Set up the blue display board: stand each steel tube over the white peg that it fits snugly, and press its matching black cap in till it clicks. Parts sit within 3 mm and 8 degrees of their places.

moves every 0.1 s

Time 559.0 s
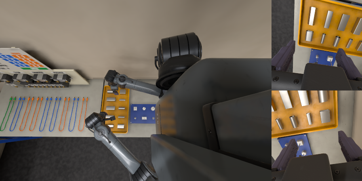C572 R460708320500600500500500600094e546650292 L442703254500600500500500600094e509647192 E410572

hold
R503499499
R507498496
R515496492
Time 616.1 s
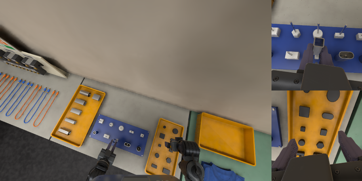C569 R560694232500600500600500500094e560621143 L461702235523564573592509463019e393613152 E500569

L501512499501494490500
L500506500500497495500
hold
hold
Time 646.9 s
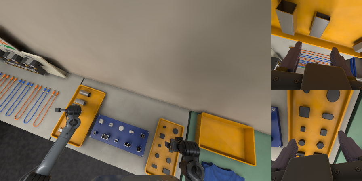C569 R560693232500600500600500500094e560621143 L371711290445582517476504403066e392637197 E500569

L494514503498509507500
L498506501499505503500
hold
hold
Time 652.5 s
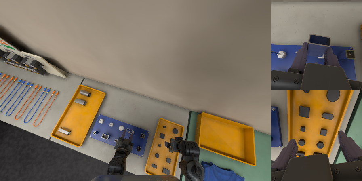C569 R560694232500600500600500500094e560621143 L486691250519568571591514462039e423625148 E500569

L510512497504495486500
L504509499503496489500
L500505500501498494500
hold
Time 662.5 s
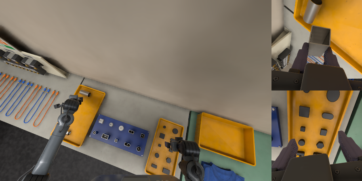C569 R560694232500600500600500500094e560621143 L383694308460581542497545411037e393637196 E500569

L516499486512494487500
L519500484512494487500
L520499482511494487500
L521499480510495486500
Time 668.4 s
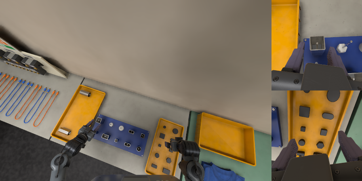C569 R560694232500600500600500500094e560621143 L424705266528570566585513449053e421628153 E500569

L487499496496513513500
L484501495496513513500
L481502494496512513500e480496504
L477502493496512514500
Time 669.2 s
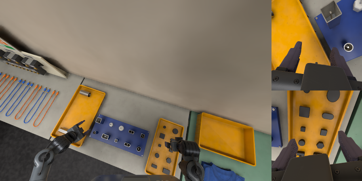C569 R560694232500600500600500500094e560621143 L405705261515587547550535420066e401622156 E500569

L463501490495510515500
L460501490495510515500
L459500490495510515500
L460500490495509515500
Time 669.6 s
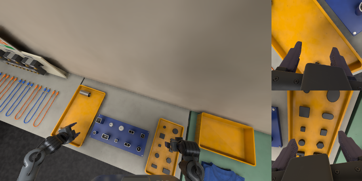C569 R560694232500600500600500500094e560621143 L387705256501592539528537411066e391617157 E500569

L462500490495509515500e488490501
L465500491495509516500
L468500492494509516500
L471500492494508516500
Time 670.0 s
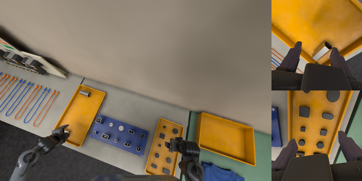C569 R560694232500600500600500500094e560621143 L371705252484593532506534406066e386612157 E500569

L473500494494508516500
L477500494493508515500
L479500495493508515500
L482502496494508516500
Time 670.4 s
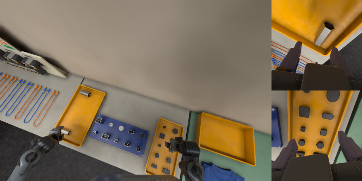C569 R560694232500600500600500500094e560621143 L360705250466590526487523404066e380608160 E500569

L485506496493508516500
L489515497492507516500
L491520499493507515500
L494517499494506513500
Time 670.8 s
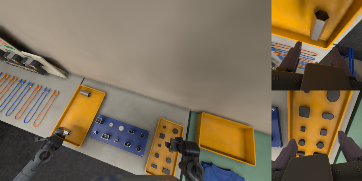C569 R560694232500600500600500500094e560621143 L355710248450584522473509404066e372606169 E500569

L496511498495504510500
L498505499
hold
L500500500500500500500
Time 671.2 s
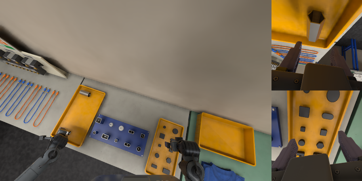C569 R560694232500600500600500500094e560621143 L354714248442579520468500405066e370608175 E500569

hold
L501501502500500500487
L501504505
L502508508
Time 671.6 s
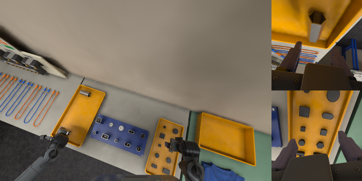C569 R560694232500600500600500500094e560621143 L354715249442579520468500405066e370609176 E500569

L502514507
L501518505500501500500
L501522502
L501523500
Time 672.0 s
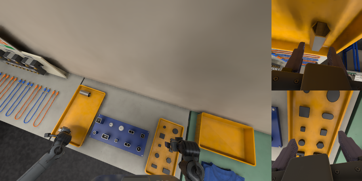C569 R560694232500600500600500500094e560621143 L354723251442579520467500406053e373615179 E500569

L501518500
L500512500
hold
L500501499
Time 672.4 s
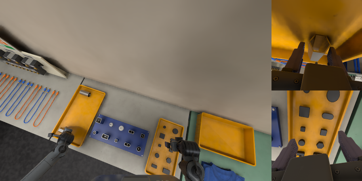C569 R560694232500600500600500500094e560621143 L354729251442579520467500406053e376619181 E500569

L500500500500500500460
L500500500500500500460
L500500500500500500460
hold
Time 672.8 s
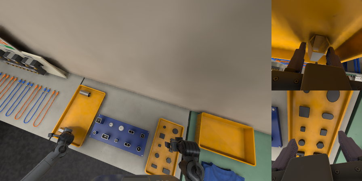C569 R560694232500600500600500500094e560621143 L355729251442579520467500406041e376619181 E500569

L500500500500500500460
L500500500500500500490
L500500500500500500490
L500500500500500500490
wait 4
L500494500501498499500
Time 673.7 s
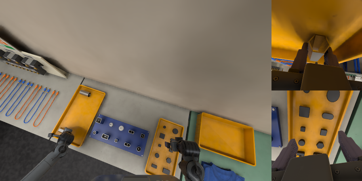C569 R560694232500600500600500500094e560621143 L355728251442579520467500405038e376618181 E500569

L500486500502496498500
L502474500505493496500
L505463501509489493500e501484473
L508458501510487491500e508486466
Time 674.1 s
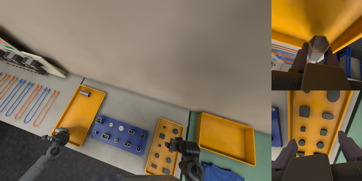C569 R560694232500600500600500500094e560621143 L356715251446582521481512403038e375613174 E500569

L511457502510488490500e515490465
L515456503511488490500e522496465
L519457503511488490500e531503466
L523463504510489490500e537511472
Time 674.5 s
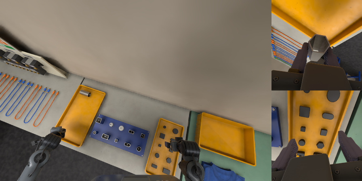C569 R560693232500600500600500500094e560621143 L364696252455586525502529404038e385611158 E500569

L526472505510489490500
L530484505511490489500
L534494505511490488500
L538499506510490487500
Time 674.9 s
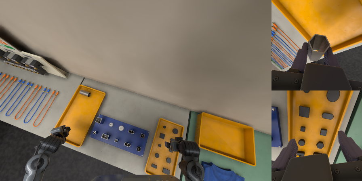C569 R560694232500600500600500500094e560621143 L378690254466588533523542412038e401617150 E500569

L542500507510491487500
L546500507510491487500
L549500506510492487500
L552500507510492486500e533504492
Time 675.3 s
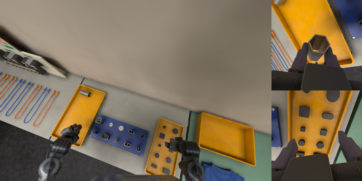C569 R560694232500600500600500500094e560621143 L399690257479588543544547423038e413620147 E500569

L553500507509492486500
L551499508509492486500
L547499507509492486500
L543499506509492485500
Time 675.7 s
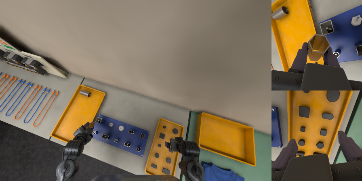C569 R560694232500600500600500500094e560621143 L421690261492585553563545437038e428621144 E500569

L540499505508493484500
L536499505507493484500
L532498505507493484500
L529498504507493484500
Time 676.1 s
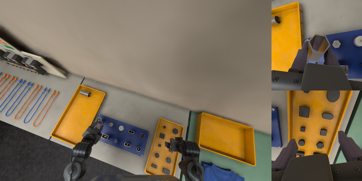C569 R560694232500600500600500500094e560621143 L437690263506578562579534450038e435620143 E500569

L526499503507493484500
L521499503506493484500
L517500503505493484500e505500500
L513507502505494483500e503502502
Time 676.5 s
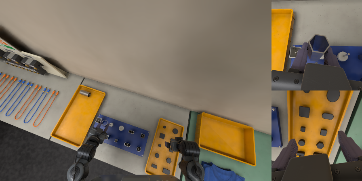C569 R560694232500600500600500500094e560621143 L446690264517570570591516462038e439619142 E500569

L510512502505494484500e499504504
L505511501504494486500
L502508501502496489500
L501505501501498495500
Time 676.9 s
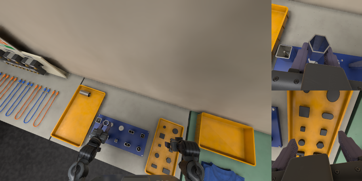C569 R560694232500600500600500500094e560621143 L448694265524562574595501468038e438621143 E500569

hold
hold
hold
L499509499
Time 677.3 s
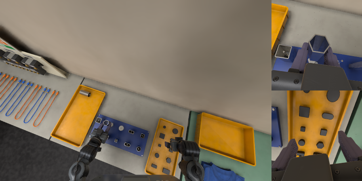C569 R560694232500600500600500500094e560621143 L448695265524562575595500469038e438621144 E500569

L500521498501500499500
L500529499
L500531500
L500526500
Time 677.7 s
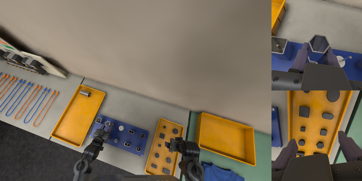C569 R560694232500600500600500500094e560621143 L448708265525561575595500469038e438625147 E500569

L500518499
L499512499
L499508500
L500507500
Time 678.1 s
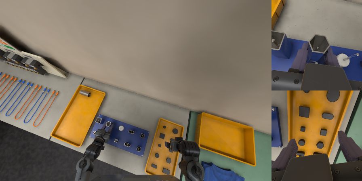C569 R560694232500600500600500500094e560621143 L448713265524561575595500469038e437628150 E500569

L500508500
L500508500
L500508500
L500506500
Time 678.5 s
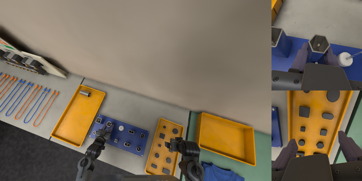C569 R560694232500600500600500500094e560621143 L448717264524561575595500469038e437629151 E500569

L500504500
hold
L500501500
hold
hold
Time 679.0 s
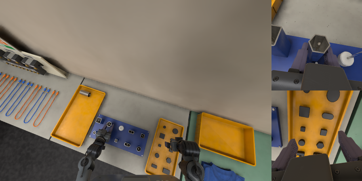C569 R560694232500600500600500500094e560621143 L448718264524561575595500469038e437630152 E500569

L500500500500501500516
hold
hold
hold
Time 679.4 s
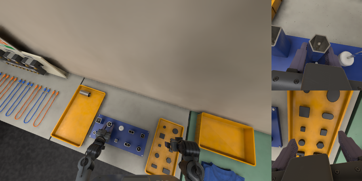C569 R560694232500600500600500500094e560621143 L448718264525561575595500468050e436630152 E500569

hold
hold
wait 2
L500493500
L500485500499502502500
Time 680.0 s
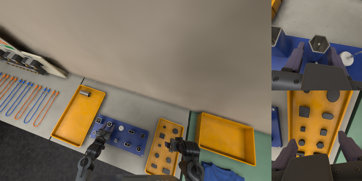C569 R560694232500600500600500500094e560621143 L448717265525561575595500468054e436629152 E500569

L500475500498507506500
L499465501497511509500e488490490
L496461503496513511500
L494463506496514512512
